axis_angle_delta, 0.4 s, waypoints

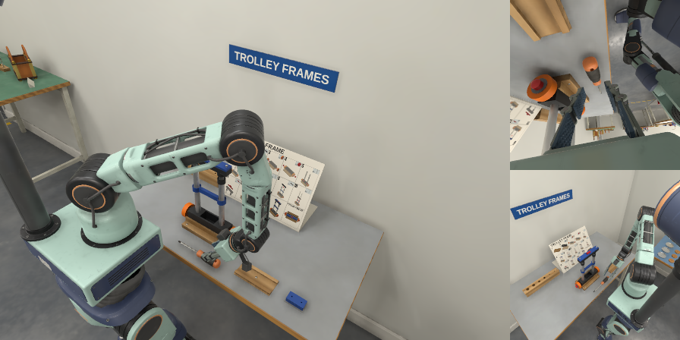R 283 -116 78, 7 65 -76, -100 0 -9, 46. Base. Camera -261 -598 974, 69 41 -60, 55 -83 6

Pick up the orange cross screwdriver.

position: 0.1 -0.1 -4.8; rotation: -0.30 0.37 0.88 1.1
base: 0.0 0.0 0.0
